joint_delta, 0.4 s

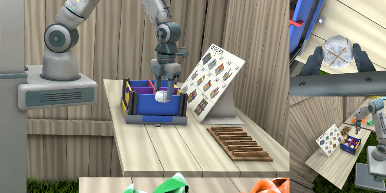R joints 37 28 -22 116 18 39 -82, 321 -365 144, 2 0 -100, 20 -98 0, 52. Torso joints 544. Base. Camera -481 -1554 544, 50 82 -28, 86 -50 8

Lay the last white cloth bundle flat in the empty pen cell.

R386396512642455446581490 B500500500
